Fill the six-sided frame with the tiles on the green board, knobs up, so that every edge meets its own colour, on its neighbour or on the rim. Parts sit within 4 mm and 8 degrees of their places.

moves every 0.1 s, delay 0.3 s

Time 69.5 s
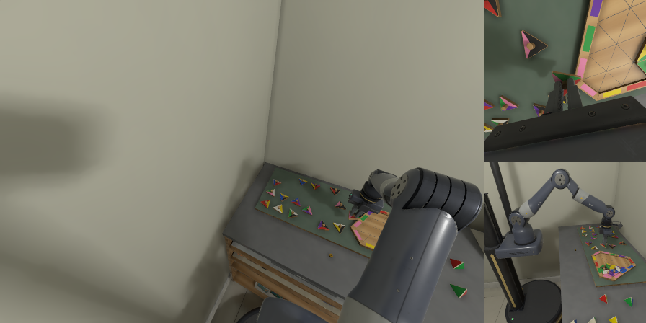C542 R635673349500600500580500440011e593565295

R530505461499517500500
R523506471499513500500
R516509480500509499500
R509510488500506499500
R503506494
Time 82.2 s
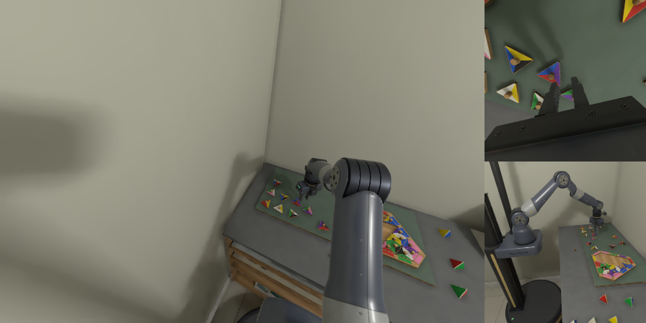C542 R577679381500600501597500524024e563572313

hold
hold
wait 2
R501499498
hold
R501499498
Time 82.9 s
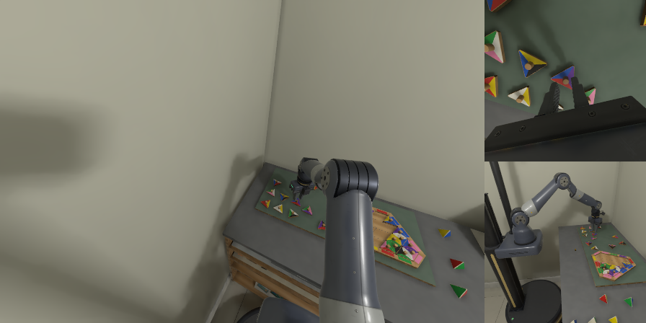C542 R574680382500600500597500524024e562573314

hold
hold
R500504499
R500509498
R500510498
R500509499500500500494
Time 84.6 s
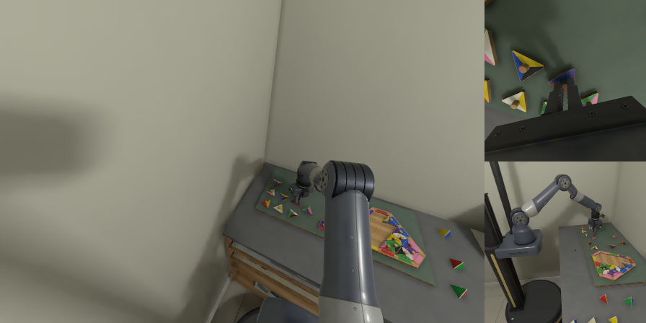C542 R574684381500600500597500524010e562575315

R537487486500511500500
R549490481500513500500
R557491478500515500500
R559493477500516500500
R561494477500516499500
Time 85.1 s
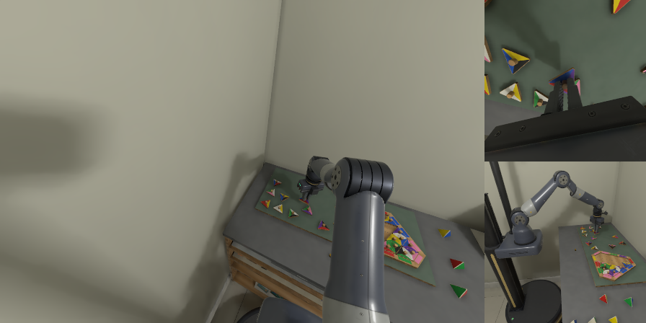C542 R585675378500600500599500512010e567569311

R560496478500516499500
R560498478500516500500
R561499477500516500500
R559501477500516499500
R559502478500516499500
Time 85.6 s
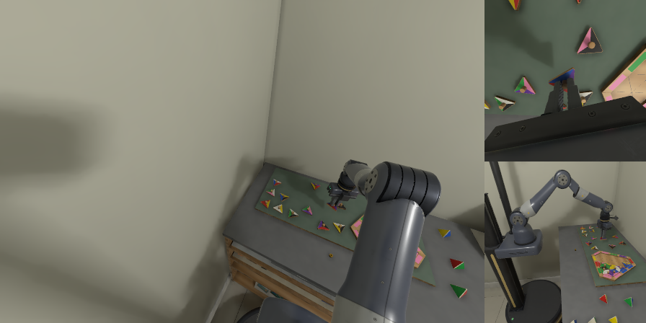C542 R616672366500600500599500483010e583568304

R560504478500516500500
R561505478500516500500
R559506478500515499500
R549506481500513499500
R537507485500511499500
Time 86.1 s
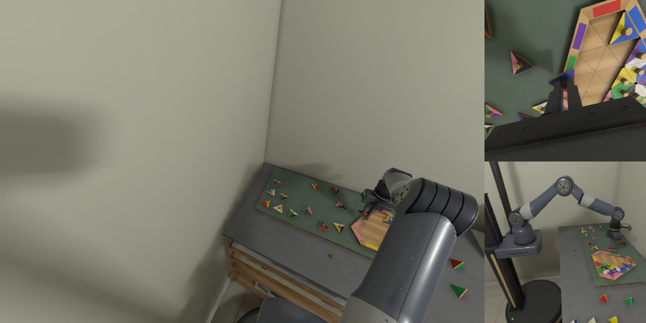C542 R649673354499600500589501454010e600576298

R524509491500508499500
R514510495500505500500
R506506497500502500500
hold
hold
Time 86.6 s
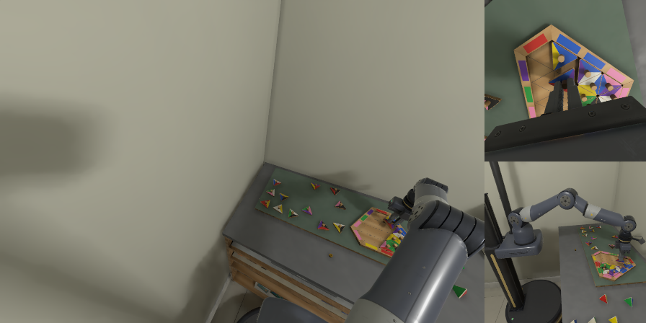C542 R674678345500600500576500435010e614592294

hold
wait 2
R499499500
R498499500
hold
hold
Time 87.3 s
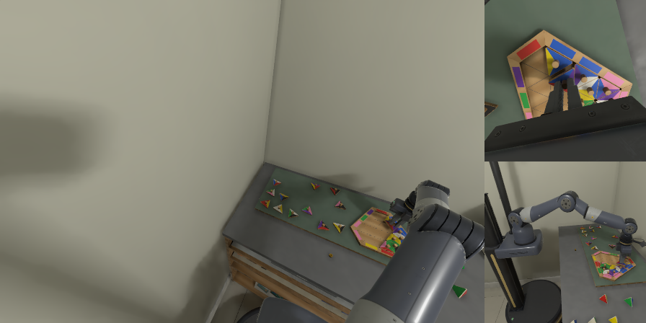C542 R675679345500600500575500434010e614592294

hold
R500505499
R501511499
R502511499
R503506499
R502503499
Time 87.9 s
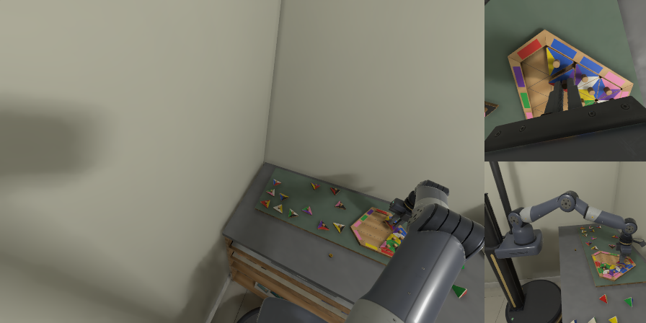C542 R674680345500600500575500434010e614592294

R500501500500500500514
hold
hold
hold
R500498499
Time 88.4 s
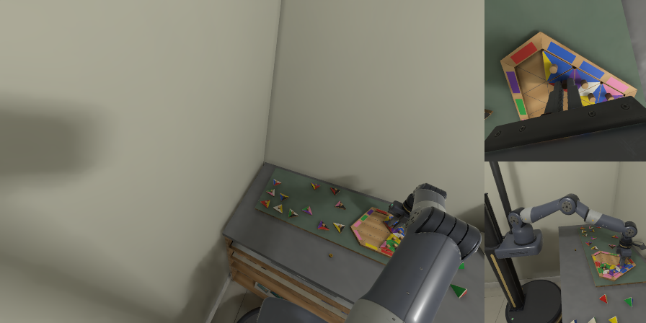C542 R676683345500600500575500434011e615596294

R500491499
R499484500
R494485502501499499500
R487490506
R477493512501498499500
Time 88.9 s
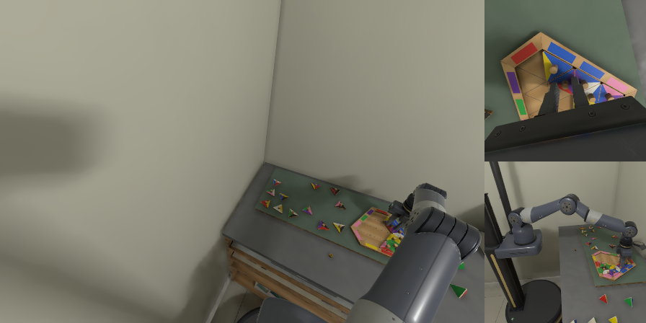C542 R676683345500600500575500434024e615595294

R468495517501497499500
R458495523502497498500
R451495528503496498500
R448495529503496498500
R447494529502496499500
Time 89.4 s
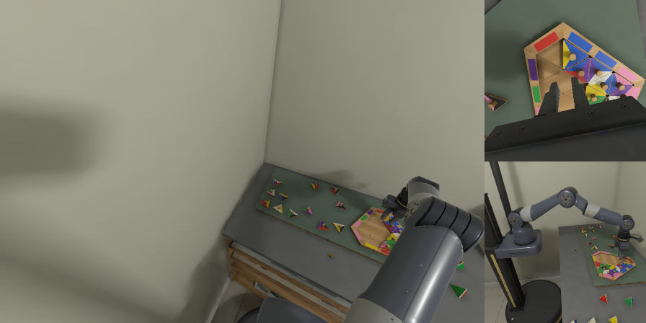C542 R664677352502600502577500437024e606584297

R447494530502496499500
R447495530503496498500
R447495530503496498500
R449496529503496499500
R448498529503496499500
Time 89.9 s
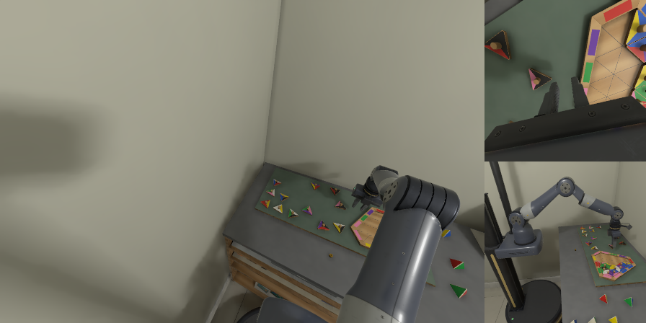C542 R636675368505600507582500443024e590574304

R448499529503496499500
R447500529503496499500
R448501529503496499500
R448502529503496499500
R449503529503496498500
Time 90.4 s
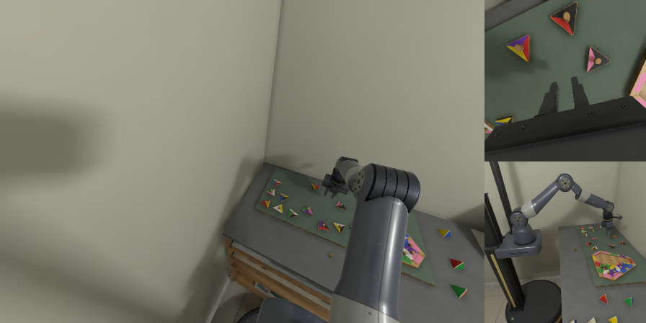C542 R610674383507599512586500448024e578573310

R448503529503495498500
R447504530503495499500
R447504530503496499500
R450504528503496499500
R455504525503496499500
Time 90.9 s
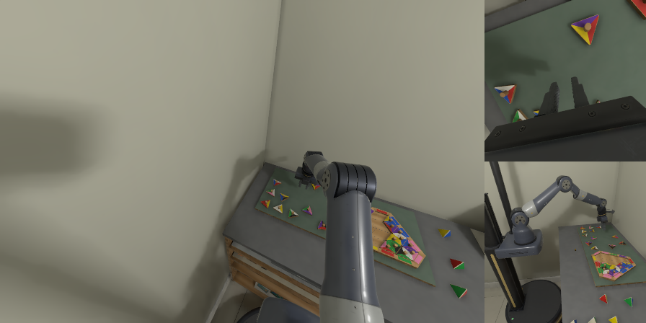C542 R582675400509598517590499455024e563578317

R464505520503497500500
R475505514502498500500
R486503508502498500500
R494501503
R498500500
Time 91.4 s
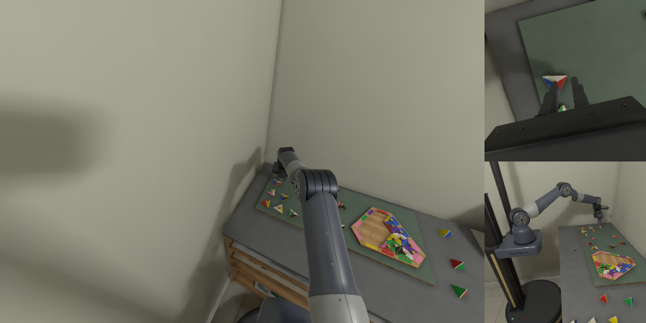C542 R555679416509597523593500462024e549591324

hold
hold
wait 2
R501498498
R502498498
hold
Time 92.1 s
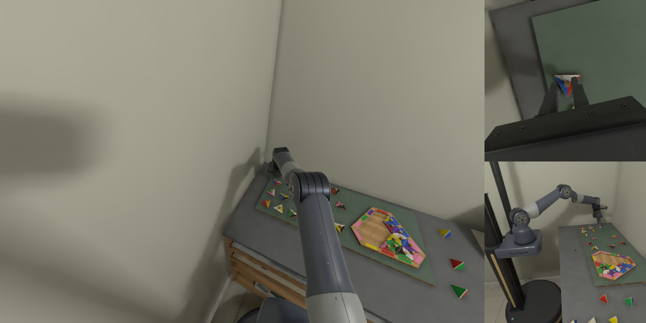C542 R553680417509597524593500463024e548592324

hold
hold
R500504498
R500509498
R500511498
R500508499500500500494
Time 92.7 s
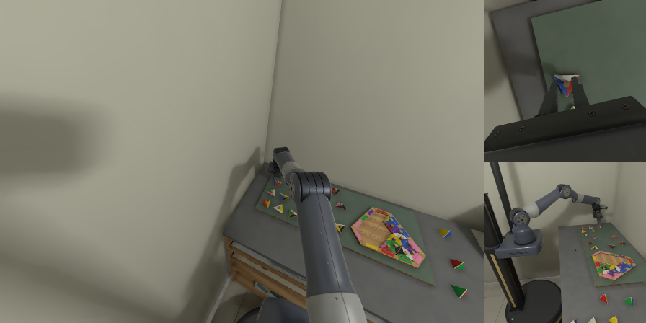C542 R553679417509597524593500463024e548592324

R500505499
R500503499500500500478
hold
hold
hold
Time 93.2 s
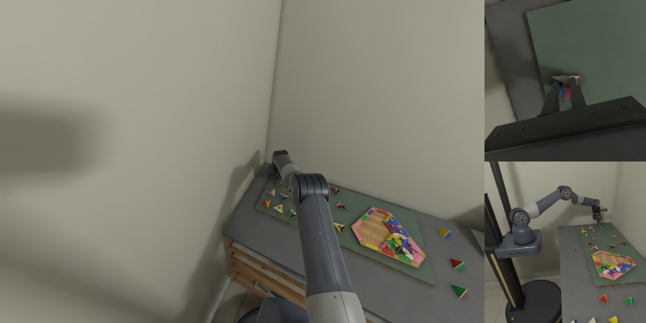C542 R553684417509597524593500463018e548595325

R501498498
R501492498
R501484498
R506480496500498500500
R513480492500495500500
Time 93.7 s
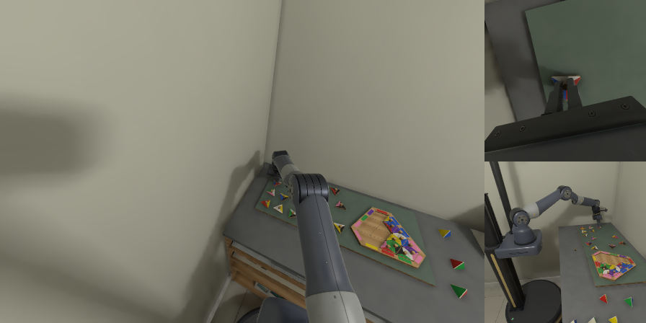C542 R553684417509597524593500463010e548594325

R523484485500492500500
R532487478500490500500
R543490472500487500500
R551491467500485501500
R554493465500484501500
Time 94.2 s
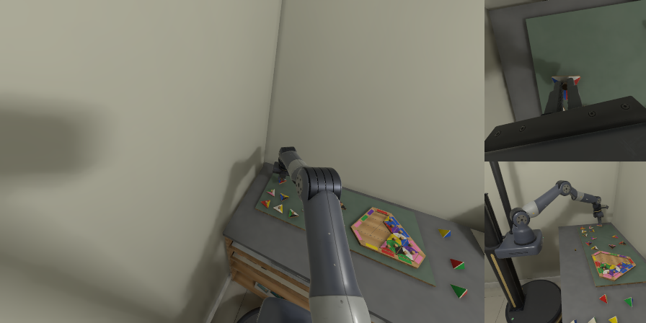C542 R560676412507597525596500472010e551585322

R554494465500484500500
R554494465500484500500
R554494465500484500500
R553496466500484500500
R554498465499484500500
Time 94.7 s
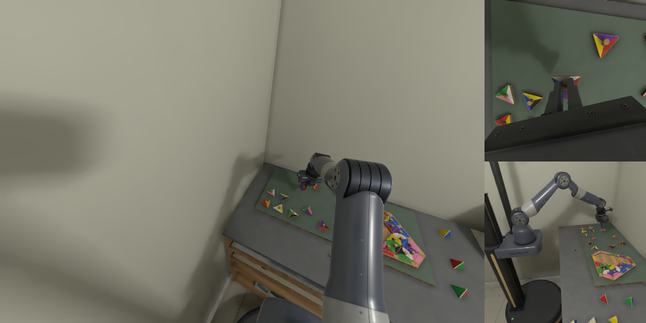C542 R588672395500597526600500500010e567571312

R554499465500484500500
R553500465500484500500
R553502465500484500500
R553504466500484500500
R553504466500484499500
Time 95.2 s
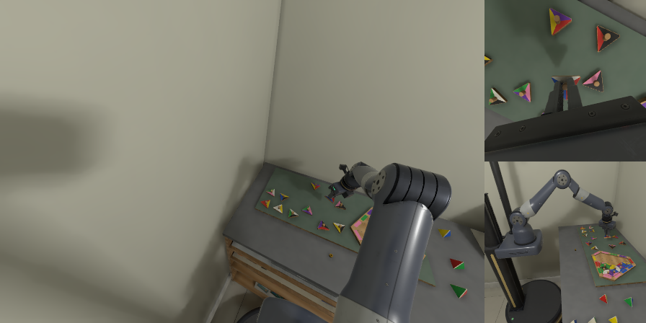C542 R620671374491597524594501533010e588568301

R553504465500484499500
R554505465500484500500
R552505467500484500500
R543505472500486500500
R533506477500489500500
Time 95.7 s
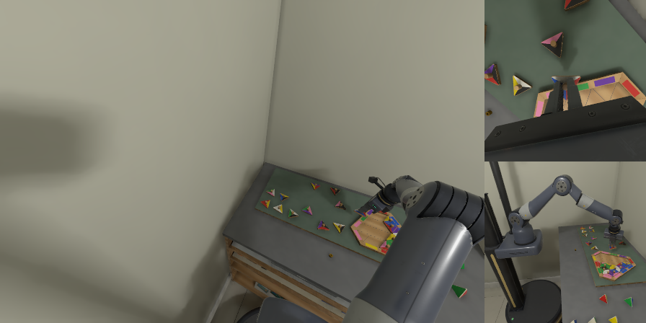C542 R649674356484597521580500560010e605576293

R521509485500493500500
R513510491500496499500
R505506496500498499500
hold
hold
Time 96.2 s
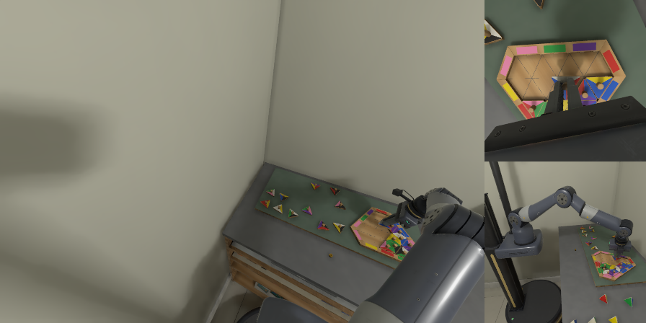C542 R665678346480597517569501573010e615585289

hold
hold
hold
R499499500
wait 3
R499506499501499500500
R500511499
R502511499500499500500
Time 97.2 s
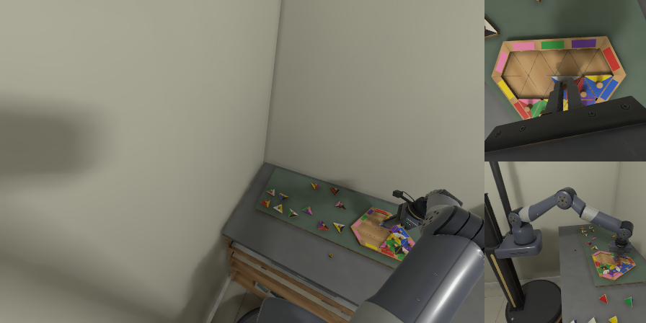C542 R666679345481597517568500574010e615587289

R503506500
R501504499
R500501499500500500514
R500500499
hold
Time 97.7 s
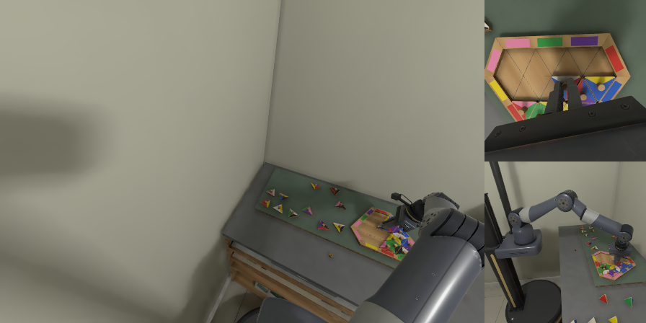C542 R666683345481597517567500575010e617590289

hold
R499498499
R499491500
R498484500
R494485502
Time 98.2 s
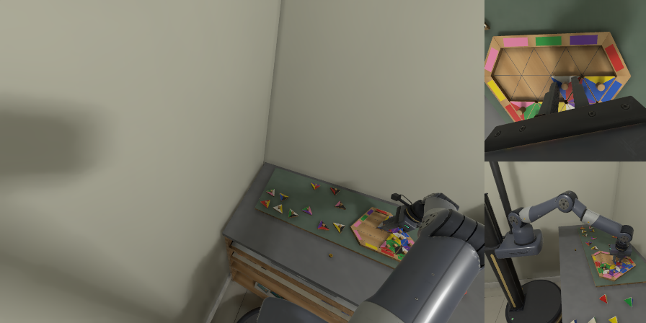C542 R667683345481597517567500575024e617591290

R487490504499500499500
R476493509499499498500
R465495513499499498500
R454495518498499498500
R446495521497499497500
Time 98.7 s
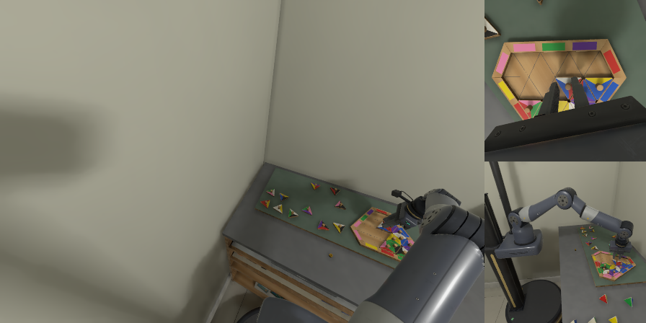C542 R664678346481597517567500575024e614586290

R442495522497499497500
R443495522498499497500
R443495522498499497500
R443496522498499497500
R442497522497499498500
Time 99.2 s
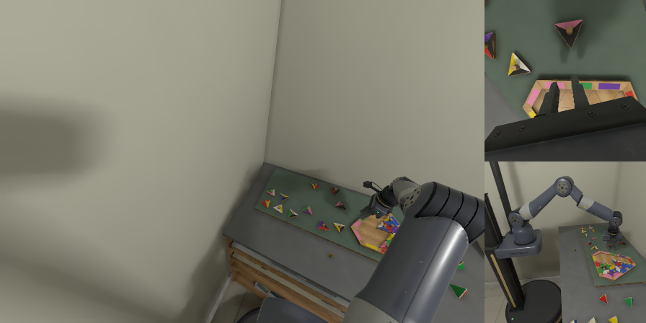C542 R636676358486598512565500576024e597572298

R444499521497499498500
R443501522498499497500
R443502522498499497500
R443502522498499497500
R444504522498499497500
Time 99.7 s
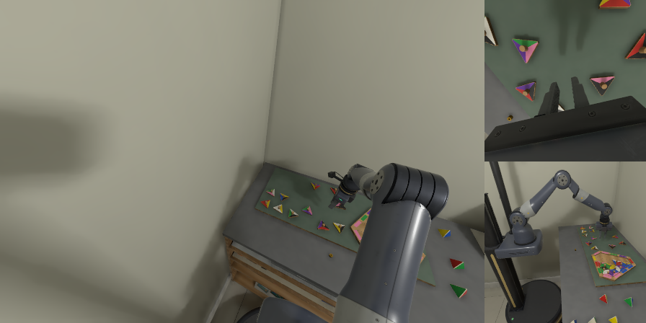C542 R608675369491599507564500577024e582568304

R443505522498499498500
R445505521498499498500
R452505518498499498500
R461505515499499498500
R474504510499499498500
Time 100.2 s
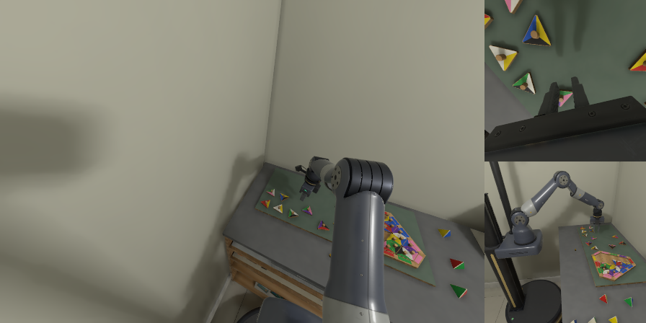C542 R577677382496600503563500578024e565571312

R483503506
R492502502
hold
hold
hold
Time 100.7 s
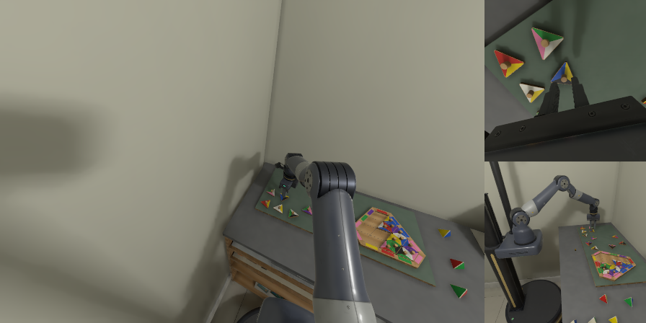C542 R558680390500600500561500579024e553578318

hold
R501499498
R502499498
hold
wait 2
R500504498
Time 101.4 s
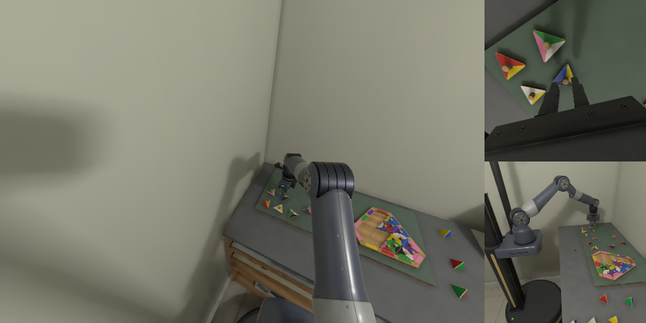C542 R558680390500600500561500579024e554577318

R500509498
R501511498
R501509498500500500494
R501505498
R500502499500500500481
hold
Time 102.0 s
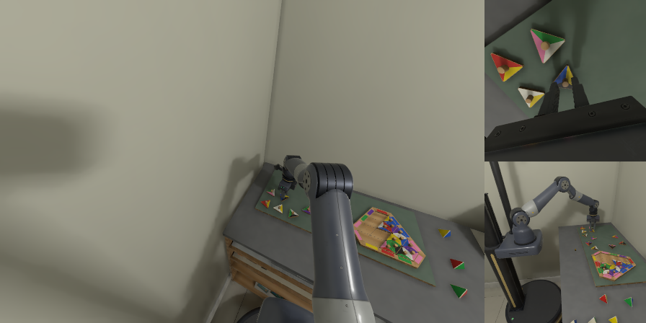C542 R558683390500600500561500579024e554579319

hold
hold
R500499499
R500492499
R501484498
R506480496500504500500
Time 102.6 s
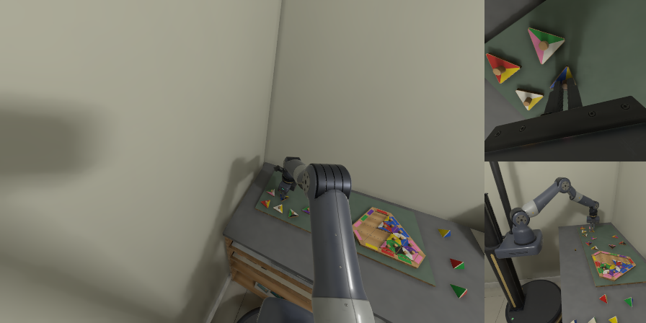C542 R558685390500600500561500579011e554580319

R513481492500509500500
R524484487500514500500
R534487482500520500500
R544490477500525500500
R552491473500528500500
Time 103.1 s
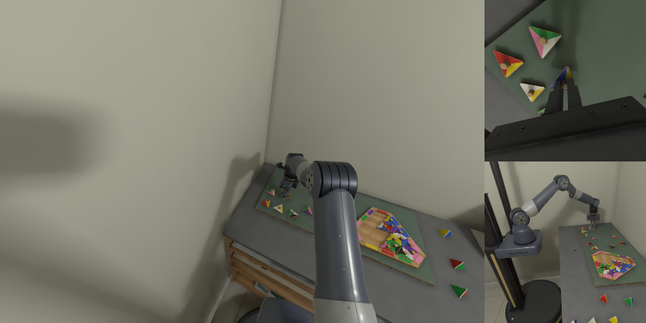C542 R562677388500600500568500573011e557573315

R556493471500529500500
R555494471500530499500
R556495471499530499500
R555496472499530500500
R555498472500530500500
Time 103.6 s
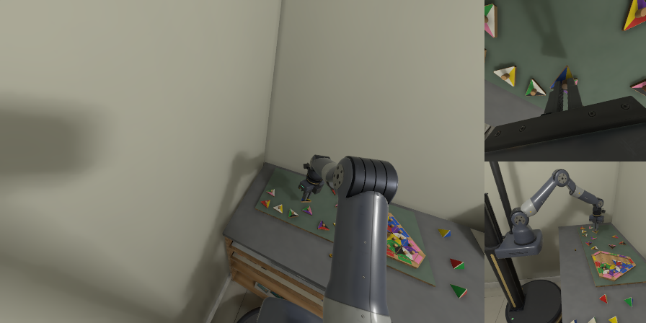C542 R585673376499600500593501537011e567567309

R555499471500530499500
R556501471500530499500
R555502472500529499500
R555503472500529500500
R554503472500529500500
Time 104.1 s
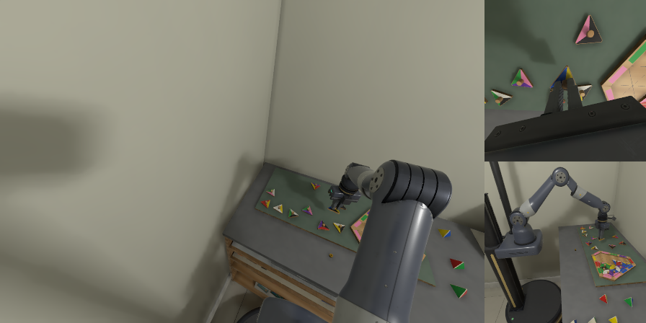C542 R615672361500600500598500480011e583564301

R555504471500530499500
R553505472499529499500
R545506477500525500500
R535507482500520499500
R522508488500514499500
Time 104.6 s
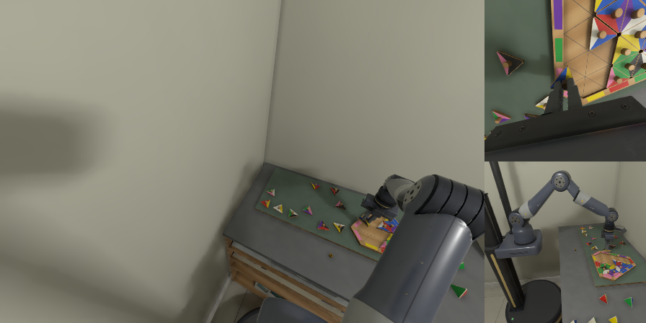C542 R648674344500600500569500427011e601571292

R512509493500509499500
R505505496
R501501498500501500500
hold
hold
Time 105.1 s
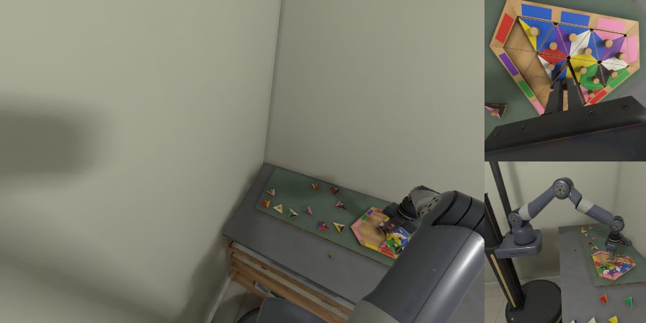C542 R662679337500600500545500411011e608576290

hold
hold
hold
R498499500
hold
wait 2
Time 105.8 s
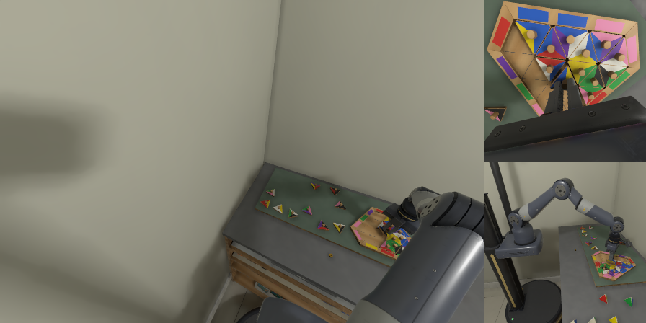C542 R662679337500600500544500410011e608576290

R500505499
R500511499
R502511499
R503507499
R502504499
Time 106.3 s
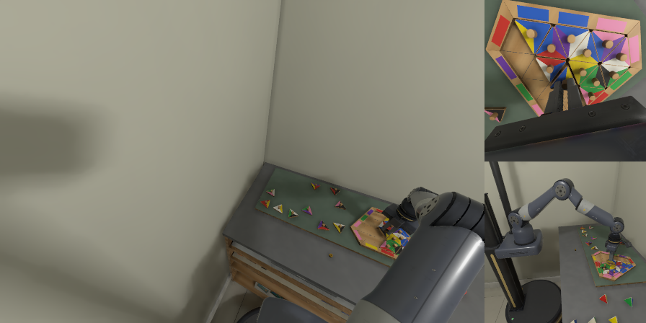C542 R662681337500600500544500410011e608577290

R501501499500500500513
hold
hold
R499499499
R499498499
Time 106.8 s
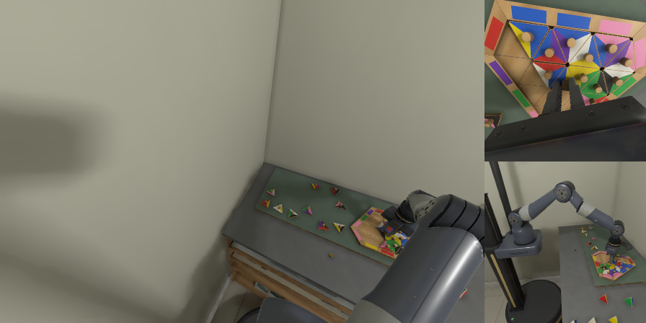C542 R663684337500600500545500410024e610580291

R499491499
R499484501
R497484506501498499500
R493490513501496498500
R488493524502493496500
R483494536503491495500
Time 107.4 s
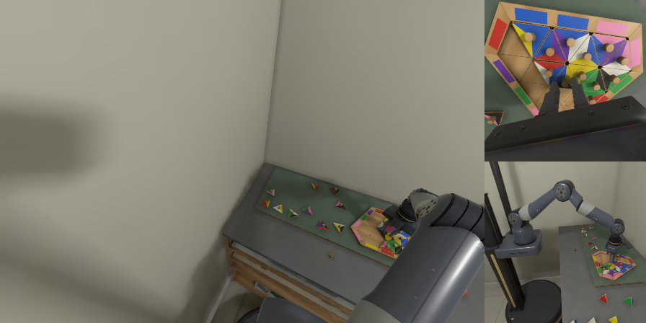C542 R663680338500600500545500411024e608577291

R478494547504488495500
R474495556505486494500
R472496560505486494500
R472498559505487494500
R472502560506486494500
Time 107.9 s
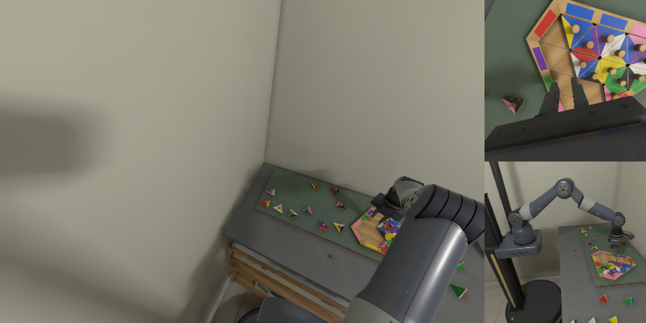C542 R655676357507600506559500420024e600578300

R472504559506486495500
R476505552506487496500
R481505541506489496500
R487505528505492497500
R491504518504494498500
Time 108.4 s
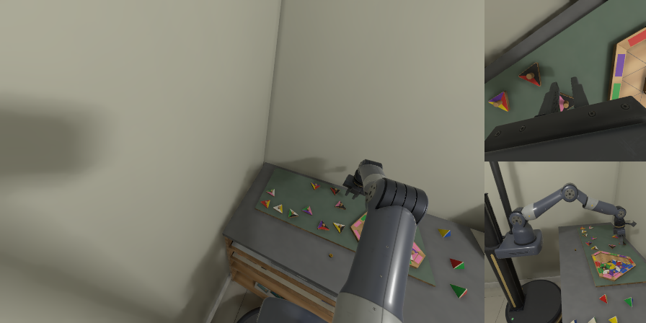C542 R641677386514598516576500435024e592587310

R496501508
R499500501501499500500
hold
hold
hold
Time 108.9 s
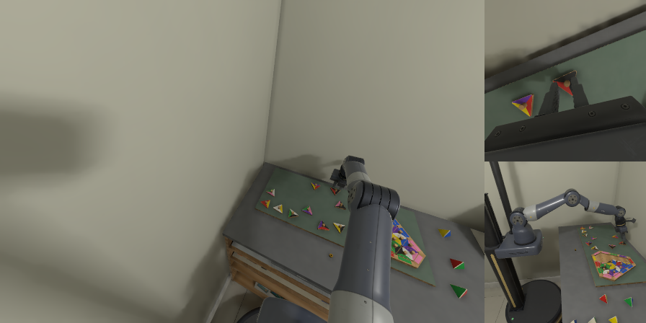C542 R635679401516595525585500447024e588595315

hold
hold
R501499499
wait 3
R500504498
R500509498
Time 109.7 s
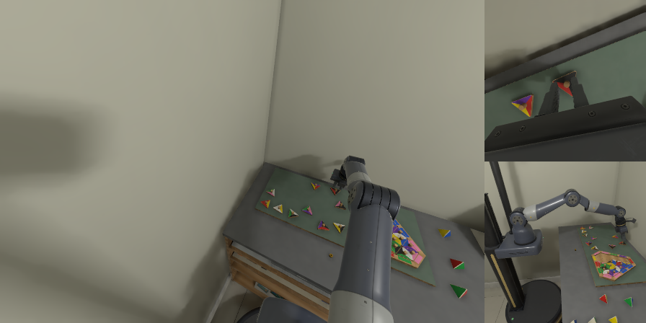C542 R635679401516595526585500447024e589595315

R500511499
R500508499500500500495
R500505499
R500503499500500500476
hold
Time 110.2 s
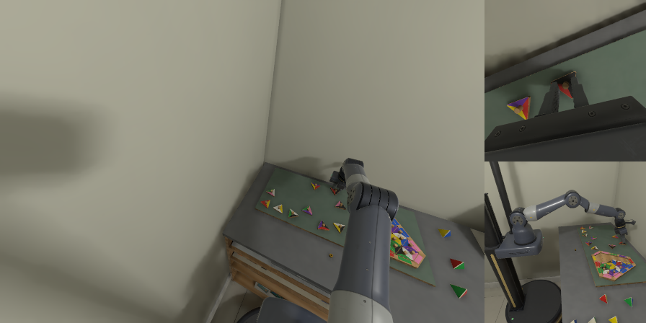C542 R635683401516595525585500447024e589597316

hold
hold
R499499499
R499492499
R500485498
R503481492500504500500
